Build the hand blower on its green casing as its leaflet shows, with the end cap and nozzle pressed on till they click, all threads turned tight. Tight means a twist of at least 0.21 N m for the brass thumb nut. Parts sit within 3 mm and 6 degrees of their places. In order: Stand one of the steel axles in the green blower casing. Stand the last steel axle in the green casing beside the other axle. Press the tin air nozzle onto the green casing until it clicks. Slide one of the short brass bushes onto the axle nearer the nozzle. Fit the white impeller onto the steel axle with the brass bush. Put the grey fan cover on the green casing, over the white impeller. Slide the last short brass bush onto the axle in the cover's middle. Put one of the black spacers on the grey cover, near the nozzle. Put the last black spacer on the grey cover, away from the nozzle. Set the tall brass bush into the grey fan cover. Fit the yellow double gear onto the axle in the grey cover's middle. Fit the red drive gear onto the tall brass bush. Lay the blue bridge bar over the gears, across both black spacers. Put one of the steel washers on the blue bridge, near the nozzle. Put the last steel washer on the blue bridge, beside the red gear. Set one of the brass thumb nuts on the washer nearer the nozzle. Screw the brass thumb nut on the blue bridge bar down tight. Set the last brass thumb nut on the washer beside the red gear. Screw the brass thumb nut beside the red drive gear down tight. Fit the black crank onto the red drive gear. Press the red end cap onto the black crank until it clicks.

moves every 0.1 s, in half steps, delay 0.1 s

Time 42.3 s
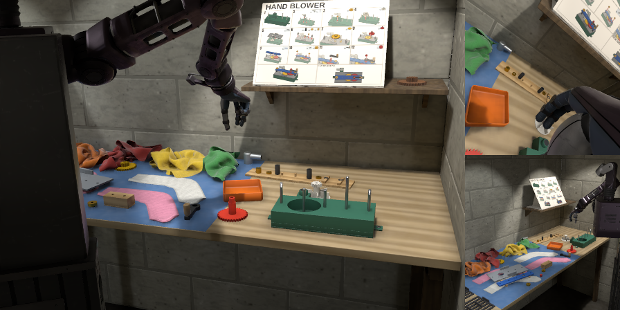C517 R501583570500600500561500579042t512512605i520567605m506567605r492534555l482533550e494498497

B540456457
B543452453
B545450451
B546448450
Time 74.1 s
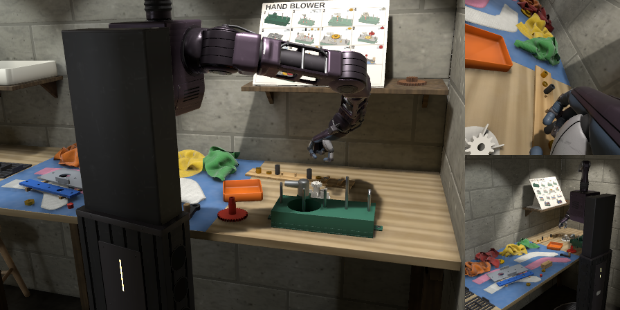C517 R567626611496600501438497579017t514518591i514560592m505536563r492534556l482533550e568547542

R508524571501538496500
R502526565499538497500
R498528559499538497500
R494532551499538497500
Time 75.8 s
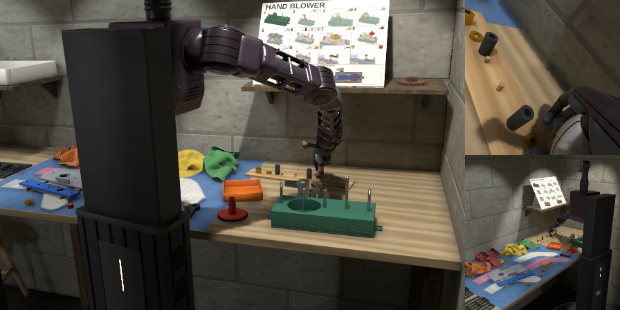C517 R570646637500600500496500600017t514518591i514560592m505536563r492534556l482533550e555560566

R496518499
R496506499
hold
hold
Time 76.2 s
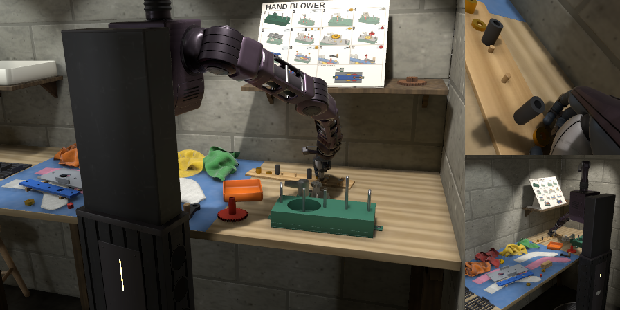C517 R570650637500600500496500600017t514518590i514560592m505536563r492534556l482533550e551565567

Rt500505500i500495500
hold
R499500497i500495500
Ri500495500
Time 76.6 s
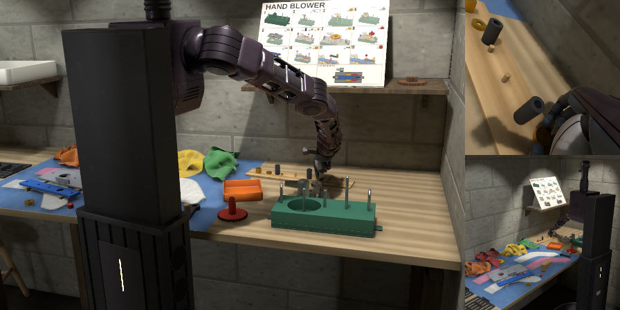C517 R570650637500600500496500600011t514522591i514556592m505536563r492534556l482533550e551565567

Rt500501500i500495500
Rt500498500i501495500
Rt500496500i501495500
Rt500501499i500498499
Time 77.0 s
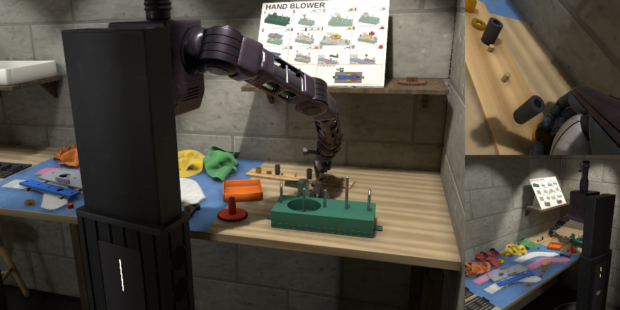C517 R570650637500600500496500600009t514523591i515552592m505536563r492534556l482533550e551565567

Rt500505498i500497498m500500498r500500498l500500498
Rt501509497i501495496m500500497
Rt501504499i501496498r500500497
Rt500505499i501494498m500500497l501500498
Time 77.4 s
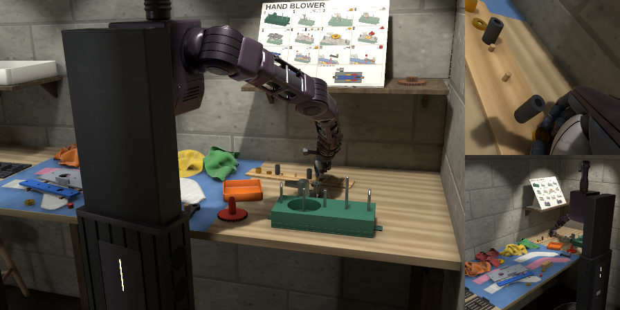C517 R570650637500600500496500600007t515524590i515552591m505536560r492534554l482533549e551565567

Rm500500497r500500498
Rr500500498l501500498
Rm500500497r500500498l500500498
Rt500505498i501494497r499500498l500500498
Rm500500497r499500498l500500498
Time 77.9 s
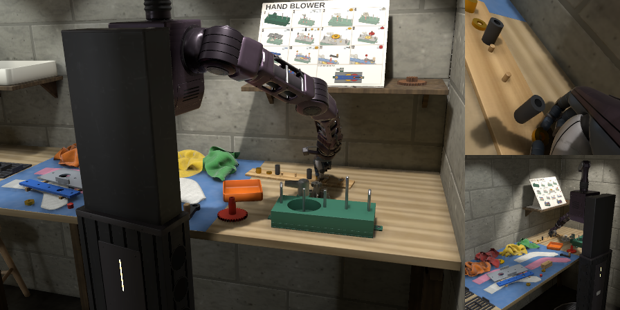C517 R570650637500600500496500600007t515524590i515551592m505537556r492534551l483533546e551565567

Rr500500498
Ri501493497m500501498r500501498l500501498
R497494501t500506498
R497484501m500501499
R499474496500498500500t500506497r500501499l500501499
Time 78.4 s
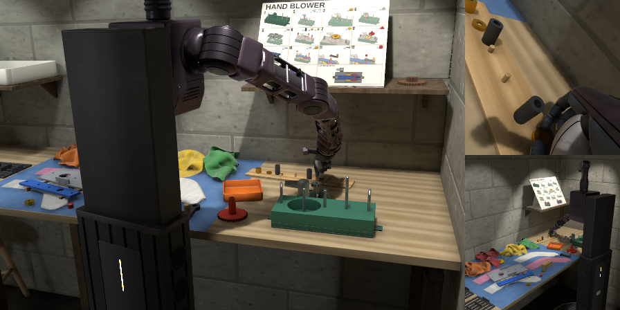C517 R570650637500600500496500600007t515524591i515551592m505537553r492535548l482534543e551565567

R503470486498492499500
R504466472498488499500i501493496
R507462451498482499500i502492496r500501499
R507462434498478499500
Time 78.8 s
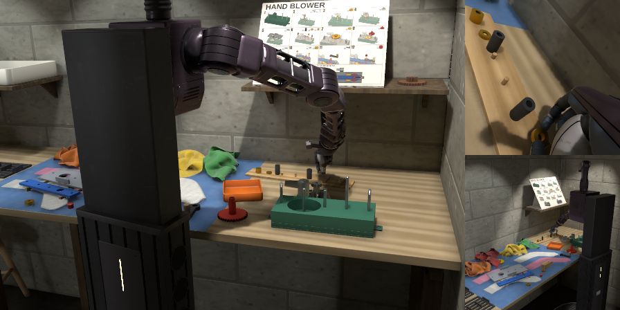C517 R571644634500600499491501600007t515525590i515551592m505538553r492535547l482535543e557559563

R502462424497476501500
R493464419497476501500
R487466417498476499500
R480470419498476499500
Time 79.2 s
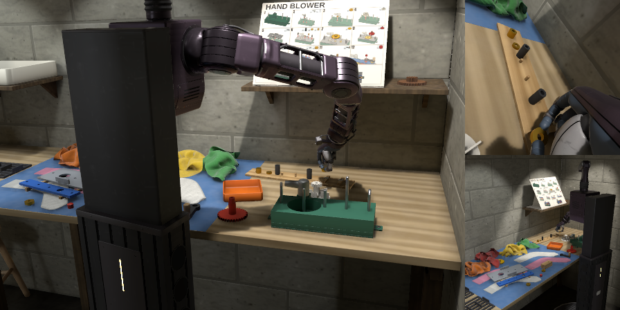C517 R571636618501600498474502597007t515525590i516551592m505538553r492536547l482535542e566550548

R474472418497476501500
R470474419497476501500e512470432
R465474419497476501500
R462476423497478501500
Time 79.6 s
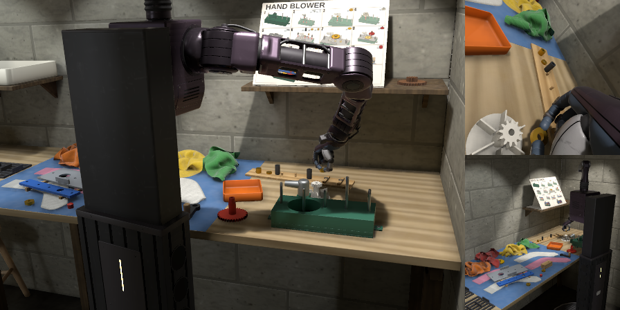C517 R566630599502600497456503590007t515525590i516551592m505538553r492536547l482535542e570544532

R460478422496478499500
R458480421496480499500
R456482421498480499500
R458484423498480499500
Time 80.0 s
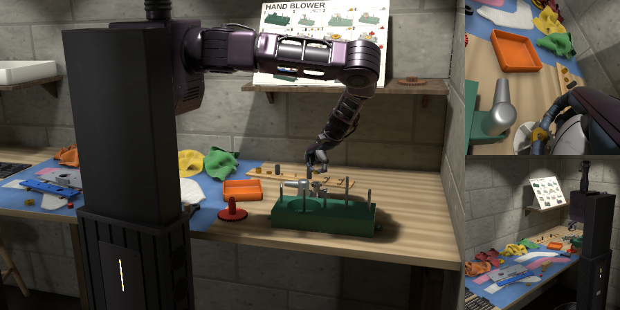C517 R557625582504600496442505582007t515525591i516551592m505538553r492536547l482535542e569539517

R458488423497480501500
R459492424497480501500
R464500428498482499500
R472506437498486499500
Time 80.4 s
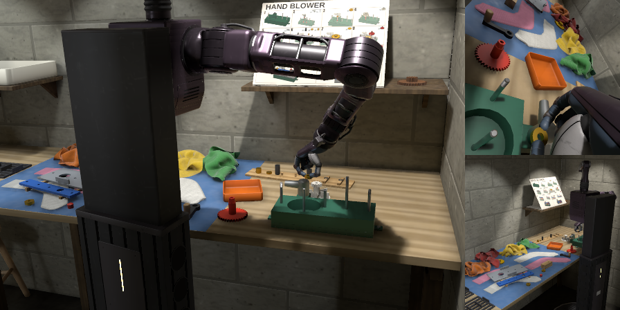C517 R550623567504600496432506573007t515525591i516551592m505538553r492536547l482535542e566536502

R478512454498490499500
R489510473498494499500
R495504490
hold
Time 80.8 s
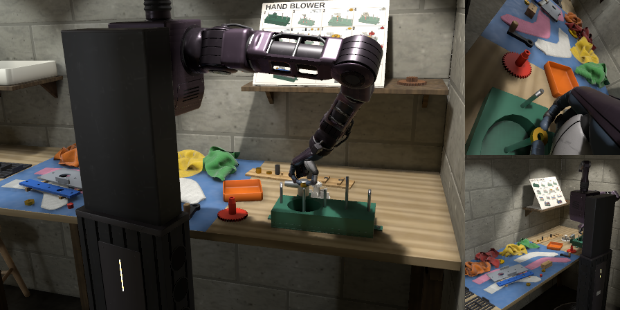C517 R546625556506600496427507568007t515525591i516551592m505538553r492536547l482535542e563535496

hold
hold
R500502500492500504500
R500504500488500504500
R501506504492500504500
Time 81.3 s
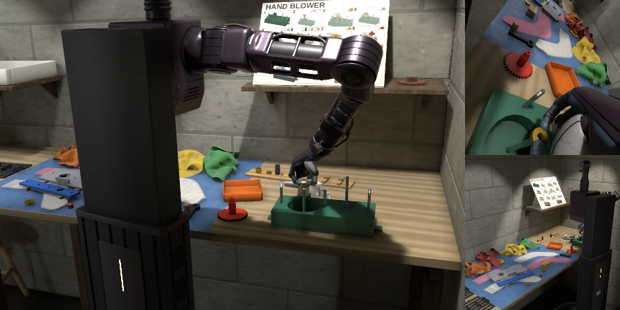C517 R546625556505600495426507567007t515525591i516551592m505538553r492536547l482535542e563535496

R500506506
R496506505498500499500
R497506503
R497506503
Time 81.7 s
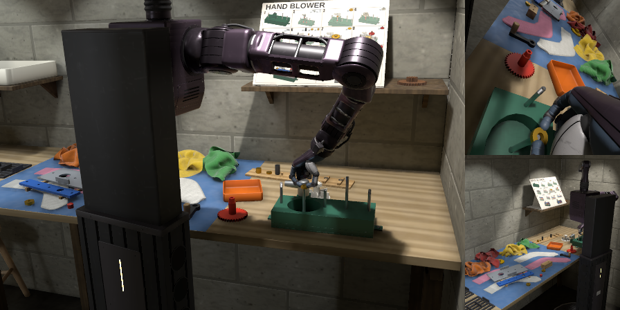C517 R546627556503599490426509567007t515525591i516551592m505538553r492536547l482535542e564536499

R499508502
hold
hold
hold
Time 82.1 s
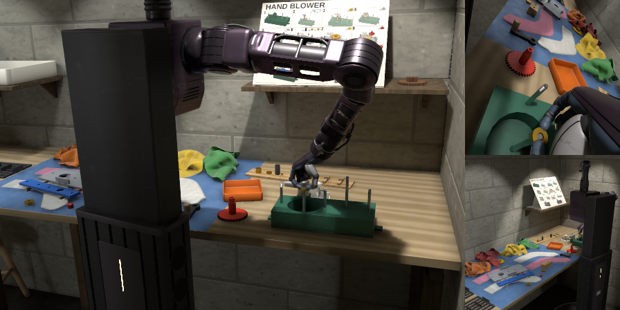C517 R546628556503599489426509567007t515525591i516551592m505538553r492536547l482535542e565537500

R497518501
R497538501
R497538501
R497526501t501505498i501494497
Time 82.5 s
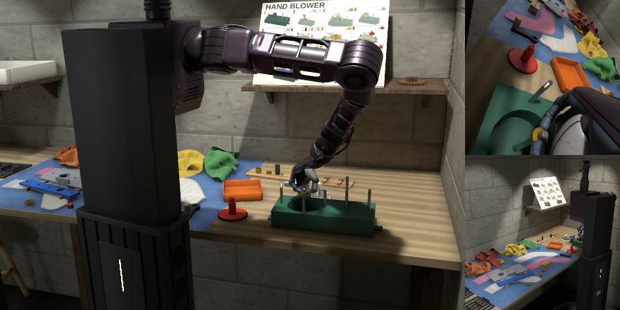C517 R546631556503599489426509567007t515525591i516551592m505538553r492536547l482535542e566538503

R497512501t500502499i500498499
Rt500499500i500501500
Rt499496500i499503500
Rt499494500i499506500
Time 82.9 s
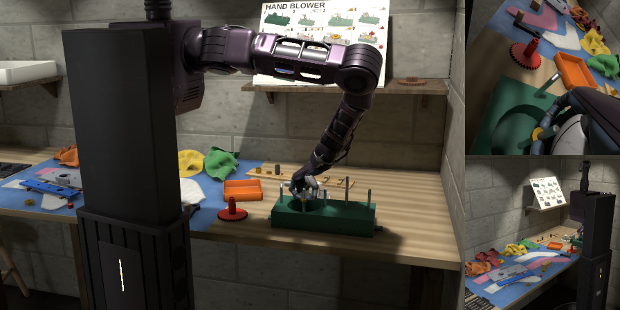C517 R546636556503599489426509567007t515524591i516551592m505538553r492536547l482535542e566540505

Ri499507500m500499504r500499503l500499503
Rt500499500m500500505
Ri499502500m500500505r500498506l500498505
Rm500500505r500499503l500499502
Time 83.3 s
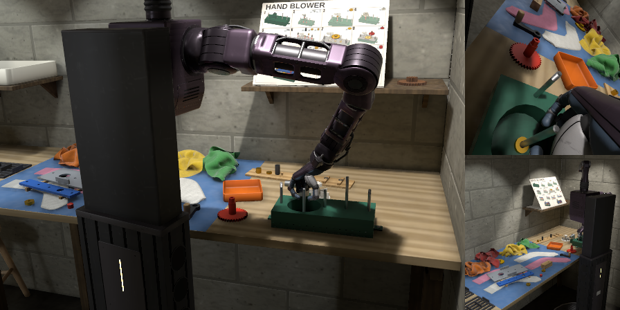C517 R546636556503599489426509567016t514519591i515558592m505537556r492535549l482534545e566540505

Rm500499504
Rm500499503r500500502l500500501
Rm500500502
hold
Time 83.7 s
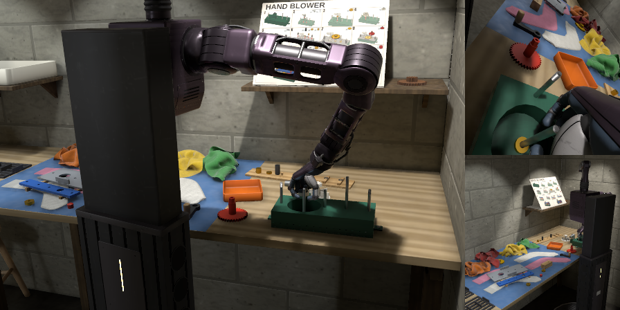C517 R546636556503599489426509567015t514520591i514559592m505536561r492534553l482533547e566540505

R497496501r500500502l501500502
R497480501l501500502
R497462501
R498456499
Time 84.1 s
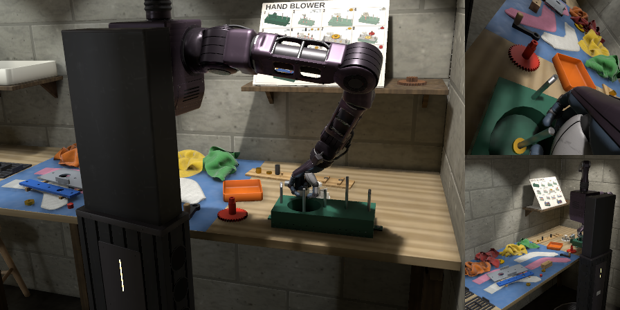C517 R546633556503599489426509567015t514520591i514559592m505537562r492534555l482533549e566539504

R497460501
R497478501
hold
hold
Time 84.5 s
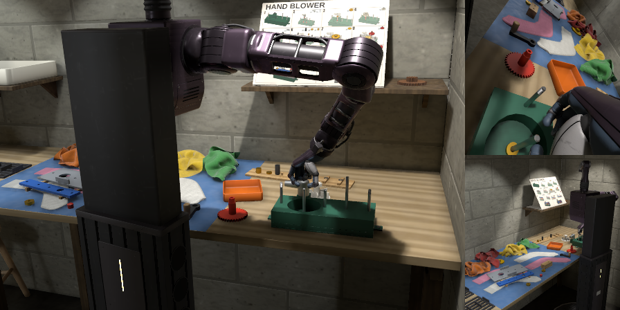C517 R546627556503599489426510567015t514520591i514559592m505537562r492534555l482533550e564536499

hold
Rt500498503i500503504m500500503
Rt500490510i500513511m499504519
Rt501479513i501524512m499524537
Rt501475510i503525507m500544538
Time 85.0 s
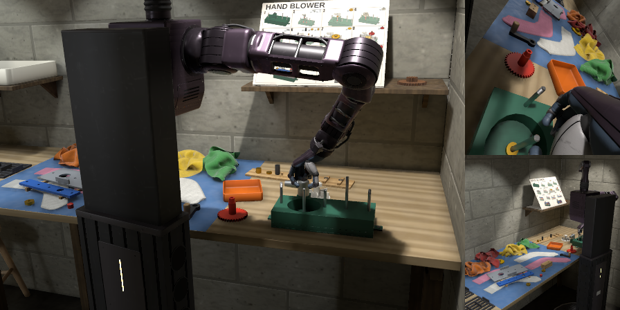C517 R546627556503599489426509567020t514517594i514563597m505536568r492534555l482533550e565536499

Rt500480503i504514502m501544523
Rt498489499i505506499m501532506
Rt498495499i503502500m501516500
hold
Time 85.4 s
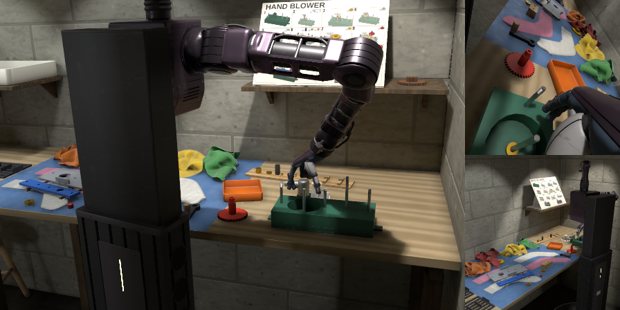C517 R546627556503599489426509567080t514492604i518587605m505583606r492534555l482533550e565536499

Ri501501500
hold
R499496504500502500500t500509501i500495501m500494500
R503478516502514501500t500511501i500488501m500488500
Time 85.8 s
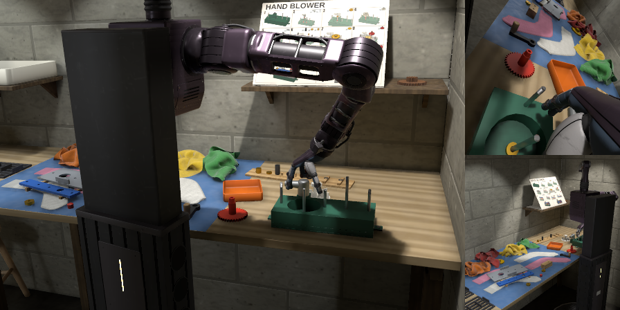C517 R546627556503599489426509567080t513490603i520589604m506590605r492534555l482533550e565536499

R506462532504528501500t500514501i500487501m500488500
R510464555504534499500t500512500i500489500m500488500
R517476578504536499500t500502500i500501500m500499500
R521494590504538499500t500507500i500497500m500496500r500500499
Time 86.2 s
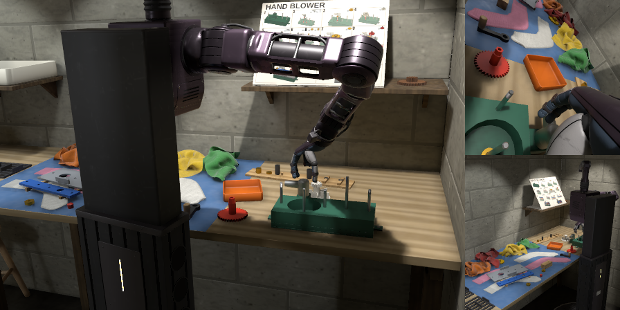C517 R548620565501600492442507581056t513506605i520574606m505575605r492534555l482533550e564535498

R522506593506538500500t500503500i500497500m500495500r499500500e521508561
R524518587506538500500i500497500m500495500e518512568
R528526582505538498500i500497500m500496500r500500501e515514571
R533532574505538498500t500503500i500500499m500499500e509524565
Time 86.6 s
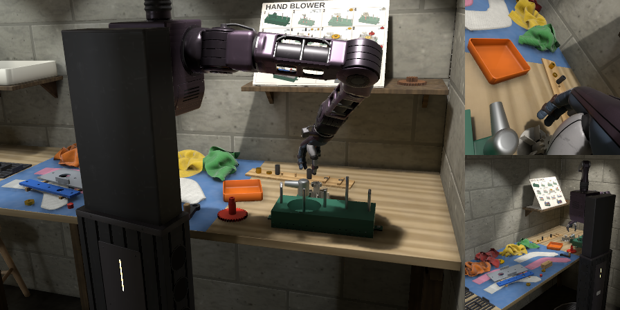C517 R553622585499600495467504594050t513509605i520572606m505571605r491534555l482533550e568537511

R536536566505538498500t500508499i500497499m500497499r500500499l500500499
R530540547505532498500t500501500i500500499m500498500r500499500l500499500
R523538530506524496500t500498500i500498500m500499500r500499500
R512524513503514497500m500501500r500500501l500500501
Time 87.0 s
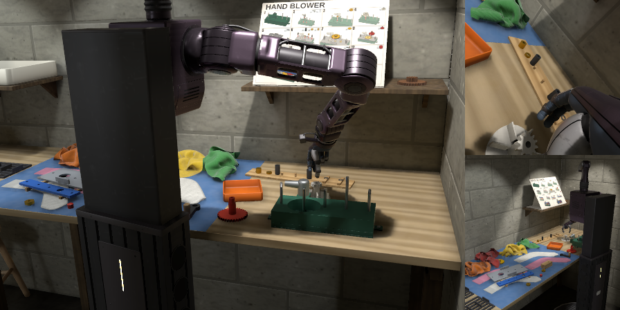C517 R560630598499600499492501600044t513513604i520570605m505569605r492533555l482533550e569544523

Rm500501500
hold
Rt500499500
hold
hold
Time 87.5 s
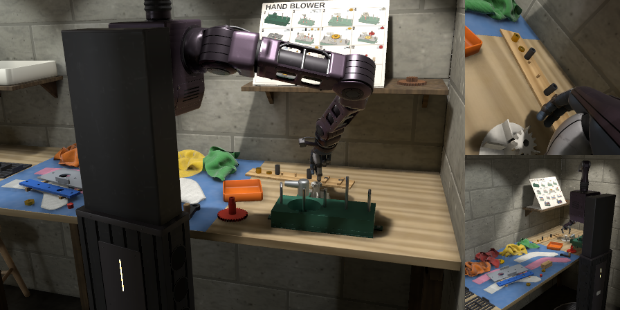C517 R562632599499600500496500600047t513510604i520569605m505569605r492534556l482533550e569547524

R498518499
R497536501501500498500
R497534501
R498524499
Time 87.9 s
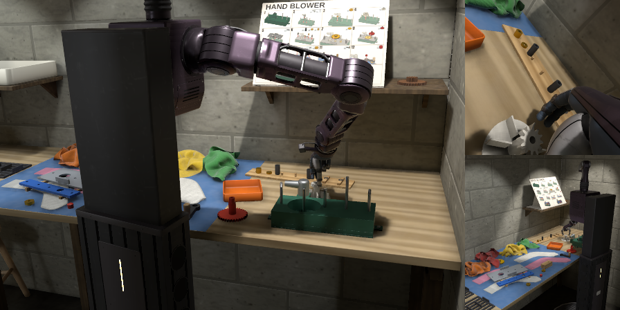C517 R562636599500600500496500600047t513509604i520569605m505569605r492534556l482533550e568549525

hold
R498502499
R498500499
Rt500505500i500495500m500495500
hold
